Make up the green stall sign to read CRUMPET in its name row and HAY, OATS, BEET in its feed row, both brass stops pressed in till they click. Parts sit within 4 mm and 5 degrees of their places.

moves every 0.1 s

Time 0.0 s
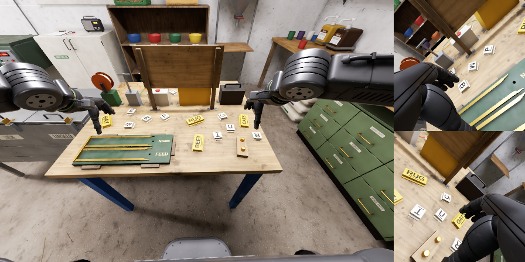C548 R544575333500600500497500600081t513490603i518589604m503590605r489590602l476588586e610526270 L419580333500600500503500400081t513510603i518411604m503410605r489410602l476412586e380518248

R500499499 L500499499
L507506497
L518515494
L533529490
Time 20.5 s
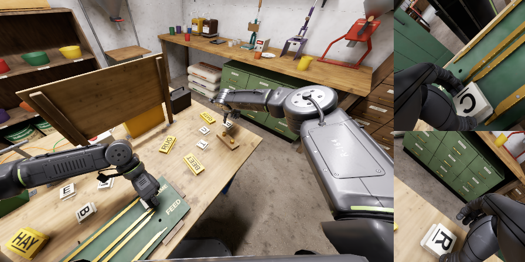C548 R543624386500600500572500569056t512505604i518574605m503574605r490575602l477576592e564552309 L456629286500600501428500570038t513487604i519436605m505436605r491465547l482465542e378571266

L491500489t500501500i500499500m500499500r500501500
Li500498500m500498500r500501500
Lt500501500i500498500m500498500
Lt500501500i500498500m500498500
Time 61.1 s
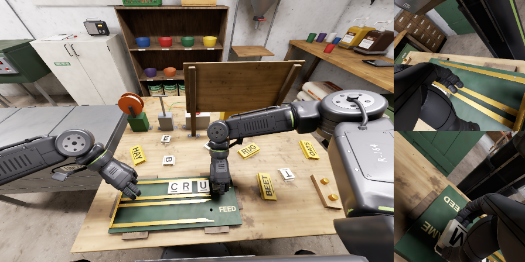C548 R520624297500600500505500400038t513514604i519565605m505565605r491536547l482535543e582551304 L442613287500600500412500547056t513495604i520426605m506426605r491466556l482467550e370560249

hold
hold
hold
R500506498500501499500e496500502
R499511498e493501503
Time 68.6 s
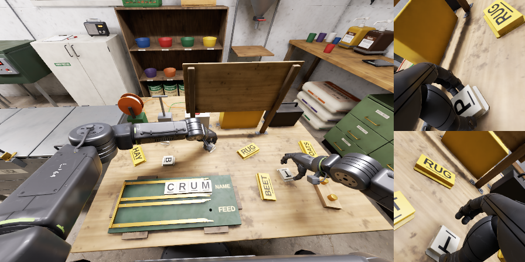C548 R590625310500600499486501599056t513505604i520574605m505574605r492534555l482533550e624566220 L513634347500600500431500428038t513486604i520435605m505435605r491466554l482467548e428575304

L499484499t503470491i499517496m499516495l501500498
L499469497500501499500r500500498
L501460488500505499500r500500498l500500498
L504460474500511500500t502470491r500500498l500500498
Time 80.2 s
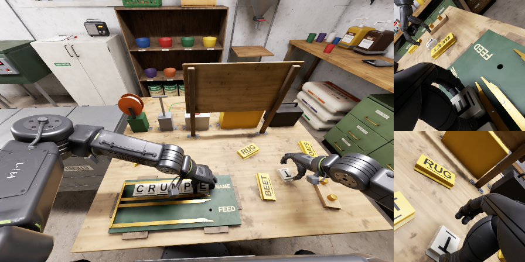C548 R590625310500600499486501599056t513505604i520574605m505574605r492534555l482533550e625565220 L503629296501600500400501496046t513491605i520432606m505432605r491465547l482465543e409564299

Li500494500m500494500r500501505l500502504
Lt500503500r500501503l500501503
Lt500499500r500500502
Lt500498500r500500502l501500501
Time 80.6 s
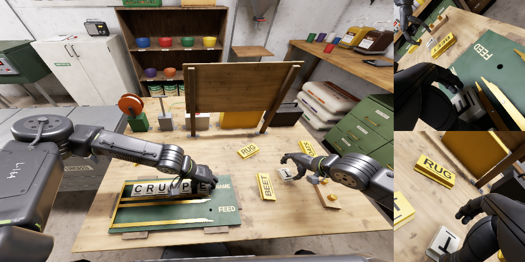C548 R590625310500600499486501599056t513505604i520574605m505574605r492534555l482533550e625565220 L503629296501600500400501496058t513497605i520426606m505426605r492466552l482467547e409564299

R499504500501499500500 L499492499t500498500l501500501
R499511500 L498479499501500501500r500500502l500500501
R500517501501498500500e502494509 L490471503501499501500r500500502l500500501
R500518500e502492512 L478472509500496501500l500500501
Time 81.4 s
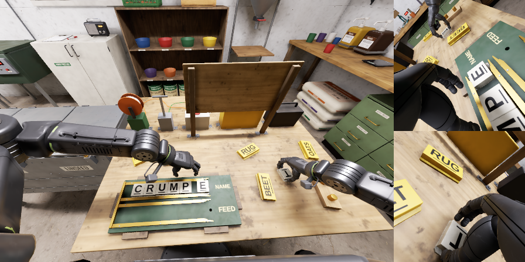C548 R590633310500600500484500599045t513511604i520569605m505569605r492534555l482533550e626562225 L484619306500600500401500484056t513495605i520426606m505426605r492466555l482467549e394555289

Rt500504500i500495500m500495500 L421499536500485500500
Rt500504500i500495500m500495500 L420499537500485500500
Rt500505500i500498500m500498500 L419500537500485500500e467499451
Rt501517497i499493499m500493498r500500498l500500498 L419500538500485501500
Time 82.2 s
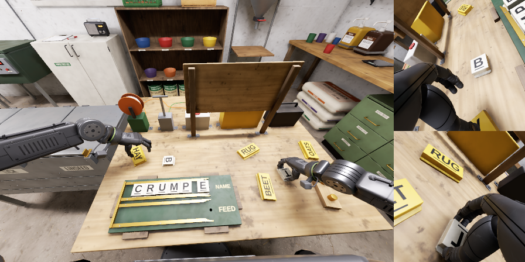C548 R590633310500600500484499599038t513514604i520565605m506565605r492534552l483533547e626562225 L435621330500600500412500453056t513495605i520426606m505426605r492466555l482467550e374556262

R496464498500496500500r500500498l500500498 L464515516
R491458497500489500500r500500498l500500498 L481511508501496501500
R482465495500477500500
R473478494500466500500i498484497r500500498l500501498
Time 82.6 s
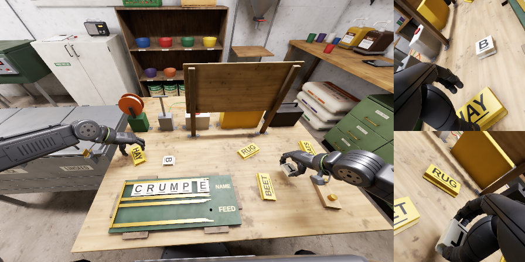C547 R586621310500600500470500595038t513515604i521565605m506565605r492534550l482533545e626561222 L429624333500600500414500449056t513495605i520426606m505426605r492466555l482467550e374558261

R466490493500458500500
R462497492500453500500 L500500499500500500500
R460499492500451500500r500501498l500501499
R460500492500450500500
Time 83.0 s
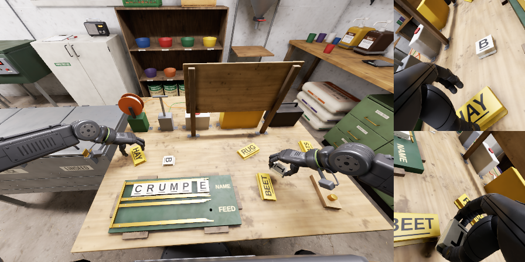C548 R574619307501600500427501568038t513515604i520565605m506565605r492534548l482535543e626559228 L429624333500600500414500449056t513495605i520426606m505426605r492466555l482467550e374558261

R460499492500450500500 L500499499
R460499492500450501500
R459499491500450501500
R459500491500450501500r500501500
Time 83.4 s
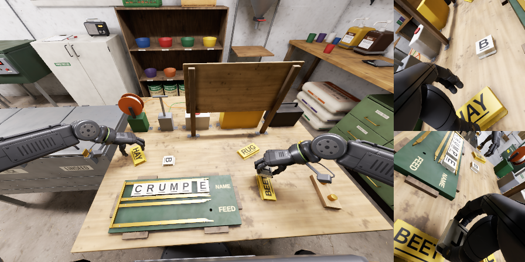C548 R561619305501600500402500519038t513515604i520565605m506565605r492535547l482535543e626558242 L429624333500600500414500449056t513495605i520426606m505426605r492466555l482467550e373558261

R460500491500450500500e488496561
R460500491500450500500e483495563
R460499492500450500500e477494565
R460499491500450500500e471495565
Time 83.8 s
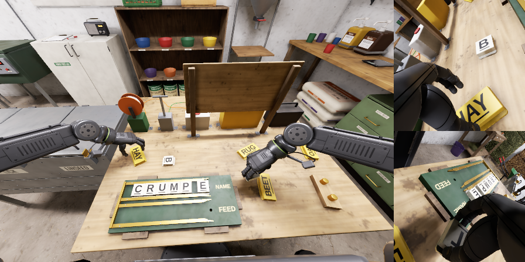C548 R548619302500600500407501463038t513515604i520565605m506565605r492535547l482535543e622557261 L429624333500600500414500449056t513495605i520426606m505426605r492466555l482467550e374558261

R460499491500450500500e464492565
R460499491500450500500e459493563 Le501498501
R460499491500451500500e452492562
R460499491500451500500e446484559
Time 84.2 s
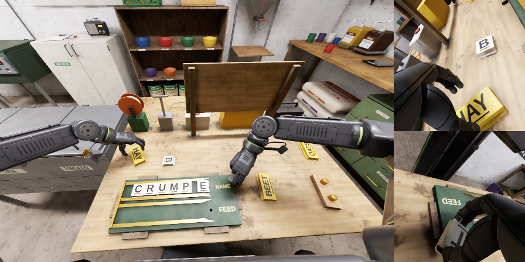C548 R536619300500600501441501419038t513515604i520565605m506565605r492535547l482535543e610555282 L429624332500600500414500449056t513495605i520426606m505426605r492466555l482467550e374558260

R461502491500451500500e438477556
R462507491500452500500e429476552
R466511492500457500500e433481542
R472514493500465500500e442489531
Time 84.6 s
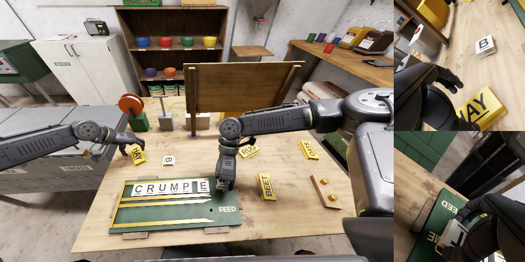C548 R524622297500600500490500401038t513515604i520565605m506565605r492535547l482535543e589548299 L429624332500600500414500449056t513495605i520426606m505426605r492466555l482467550e374557260

R481512495500476500500e457494520
R490508496e474498511
R497503498500494501500t504530491m499484495r499501499
R500501499
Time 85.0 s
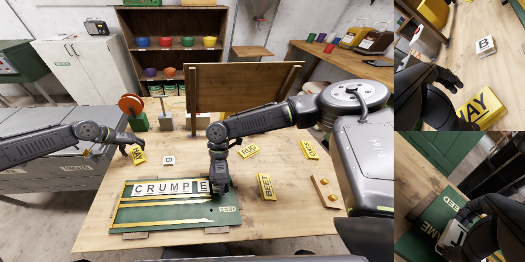C548 R520624297500600500506500400038t514514604i520565605m506565605r491536547l482535543e579546304 L429624332500600500414500449056t513495605i520426606m505426605r492466555l482467550e374557260

hold
hold
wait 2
R502500499 L502499499
R503500499
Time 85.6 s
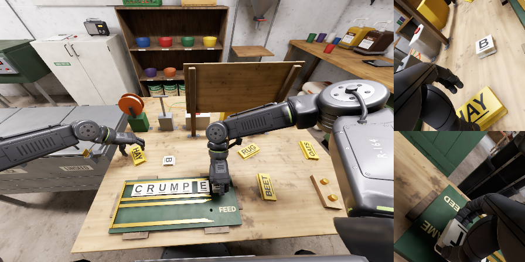C548 R520625297500600500506500400038t514514604i520565605m506565605r491536547l482535543e578546304 L429624332500600500414500449056t513495605i520426606m505426605r492466555l482467550e374557260

hold
hold
hold
hold
R500505499500500499500
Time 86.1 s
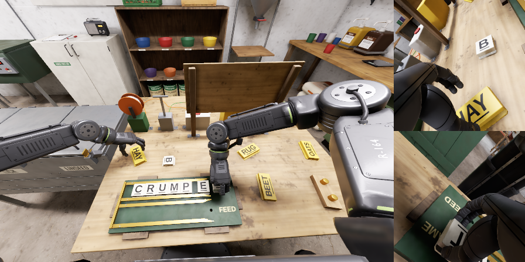C548 R520625297500600500506500400038t514514604i520565605m506565605r491536547l482535543e579546304 L429624332500600500414500449056t513495605i520426606m505426605r492466555l482467550e374557261

R499510499500499499500
R495513498
R491512499
R484508498t501530491
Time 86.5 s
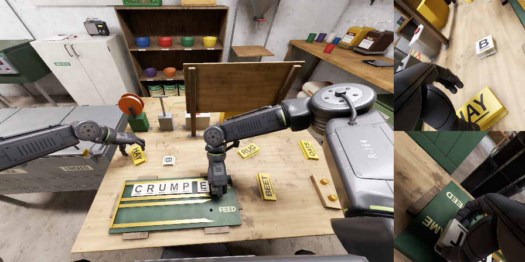C548 R518629297501600500507500400038t514514604i520565605m506565605r491536547l482535543e576549306 L429624332500600500414500449056t513495605i520426606m505426605r492466555l482467550e374557261

R479504498e479504507 L501499499
R476501498e477502507
R477500498t501523494i499488498m499489497e478501506
R483500498t501508499i500496500m500496499
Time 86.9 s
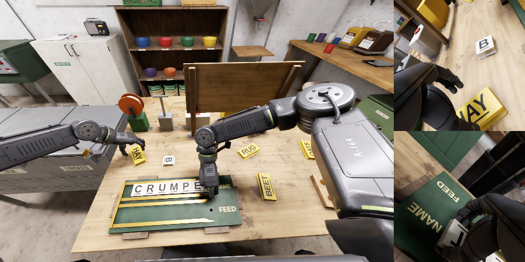C548 R511629296501600500507500400039t513514604i520565605m505565605r491536547l482535543e570550308 L429624332500600500414500449056t513495605i520426606m505426605r492466555l482467550e374557261

R490500498t500499500i500501500m500501500
Rt500499500i500501500
R499500499t500499500i500502500m500502500
Rt500498500i500502500m500502500
Rt500494500i500505500m500505500r500499501l500500501
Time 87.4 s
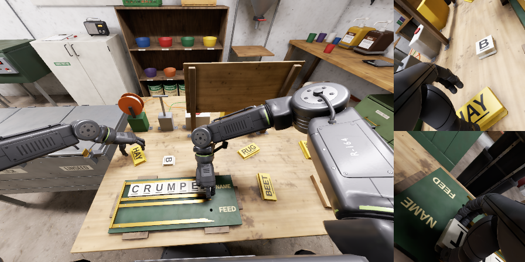C548 R509629296501600500507500400044t514511605i521568606m505568605r491536547l482535543e567550308 L429624332500600500414500449056t513495605i520426606m505426605r492466555l482467550e374557261

Rt499492500i500507500m500507500l500500502
Rt499494500i499504500m500505500r500498505l501498504
Rt499498500m500502500r500499503l500499503
R507500499r501498503l501499504
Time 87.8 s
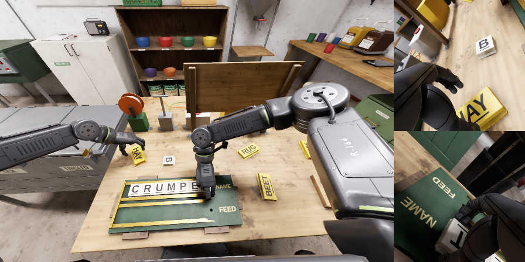C548 R509629296501600500507500400057t513504605i520574606m506574605r491534551l482534546e567550308 L429624332500600500414500449056t513495605i520426606m505426605r492466555l482467550e374557261

R518500500500500501500r500500504l501499503
R526500503r500500504
R526500507l500500501
R518500513l500500501
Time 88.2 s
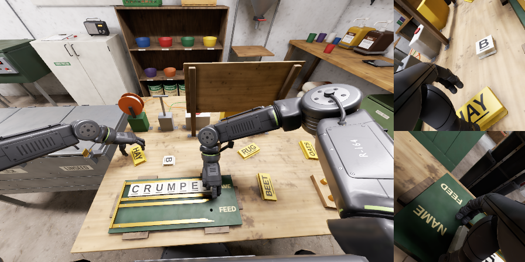C548 R515629297500600500507500400056t513505605i520574606m506574605r492534555l482533549e573550307 L429624332500600500414500449056t513495605i520426606m505426605r492466555l482467550e374557261

R507500519e496497501
R495499519e484492504
R486499513e476491506
R481499505
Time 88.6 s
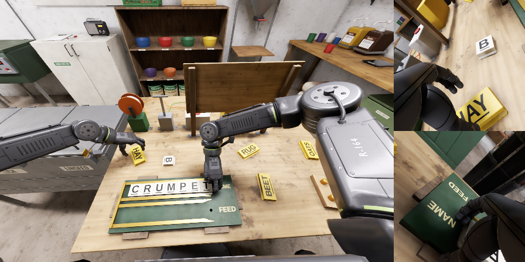C548 R515629303500600500507500400056t513505605i520574606m506574605r492534555l482533550e571548307 L429624332500600500414500449056t513495605i520426606m505426605r492466555l482467550e374557261

R480500500
R483500499
hold
hold
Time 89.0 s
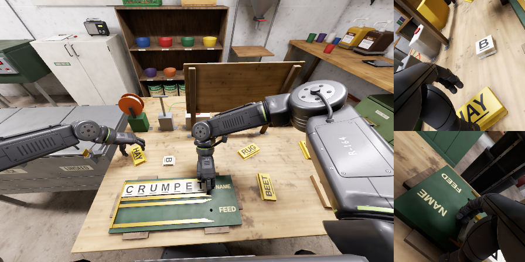C548 R509630303500600500507500400056t513505605i520574606m506574605r492534555l482533550e565549309 L429624332500600500414500449056t513495605i520426606m505426605r492466555l482467550e374557261

Rm499500500
hold
hold
R501499499
R502498499 L501504499
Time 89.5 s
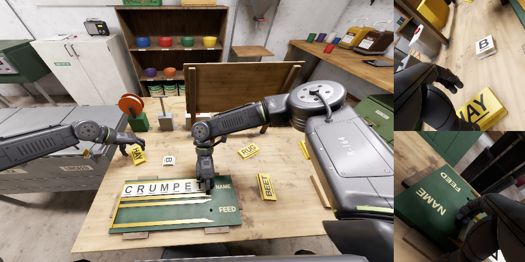C548 R509630303500600500507500400057t513505605i520574606m505574605r492534555l482533550e565549309 L429624332500600500414500449056t513495605i520426606m505426605r492466555l482467550e374557261

R505496499 L502512498500498500500
R507488498 L503518498
R506475497e508483496 L503519498499498500500
R508467487500504500500e515477493 L502517498500499500500t500496500i500504500m500505500
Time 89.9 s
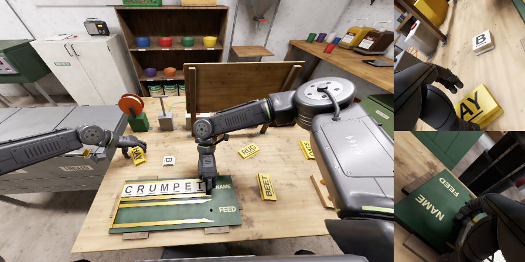C548 R510625303500600500507500400056t513505605i520574606m505574605r492534555l482533550e567547308 L430630332500600500415500447056t513495605i520427606m505427605r492466555l482467550e374559261

R512467471500511500500m501500500e526474488 L501516498
R526473461500518500500e546476480 L500512498t500496500i500504500m500505500
R544478461500525500500e565481469 L501507499t500496500i500504500m500505500
R554482471500526500500e572487461 Lt500496500i500504500m500505500
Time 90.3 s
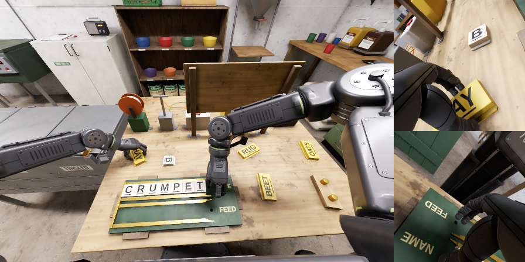C548 R519616292500600501487501401056t513505605i520574606m506574605r492534555l482533550e580538302 L430634332500600500415500447045t513490605i520432606m505433605r492466555l482467550e375560262

R554486483499523500500e567493459 Lt500496500i500505500m500505500
R541491493499516500500 Lt500501500i500505500m500503500
R524495498499509500500 Li500505500m501500500
Lt500495499i500502499m500503499
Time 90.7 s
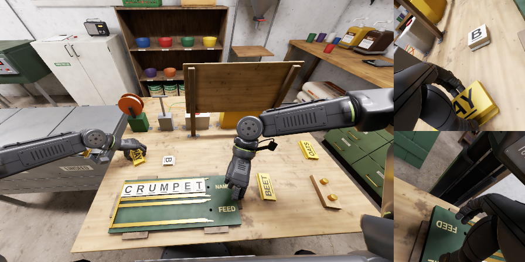C548 R531613290499600501470500405056t513505605i520574606m506574605r492534555l482533550e597537291 L429634332500600500415500447042t513491605i520437606m505436606r492466555l482467550e374560263

Lt501481498i500506499m500508498r500500498l500500499
L500491499t502471494i499511498m500513496l500500498
L501476498t502469492i499514497m500515495r500500497
L506463494500502500500t502469491i498517496m499517494l501500498
